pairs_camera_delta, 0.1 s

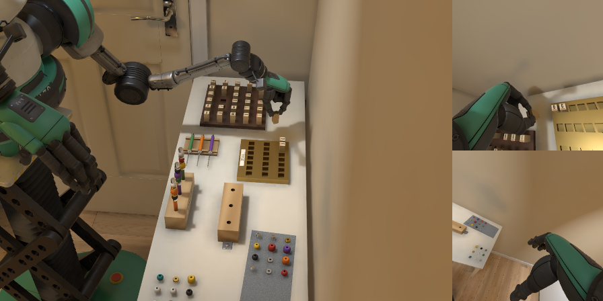R -253 25 812, 0 75 67, 95 21 -23, 96, tips 15 -12 123, 21 106 124, 4 106 125, -13 107 122, -28 104 102. L 142 -111 1522, 1 74 67, -95 22 -23, 3, tips 15 -34 124, 16 -59 126, 7 -45 63, -10 -42 56, -22 -42 51. Base. Camera 1036, 0 -75 -66

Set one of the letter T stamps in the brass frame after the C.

R: position x=+0 y=+0 z=+0 thumb thumb_x=+0 thumb_y=+0 thumb_z=+0 | L: position x=+8 y=+32 z=-31 rotation rx=-0.1 ry=+11.1 rz=+9.7 grip=-3 thumb thumb_x=+1 thumb_y=-15 thumb_z=-5 index index_x=+2 index_y=+14 index_z=-5 middle middle_x=+0 middle_y=+1 middle_z=+0 ring ring_x=+0 ring_y=+0 ring_z=+0 little little_x=+1 little_y=+0 little_z=+0 | base forward=+0 left=+0 turn_left=+0.0
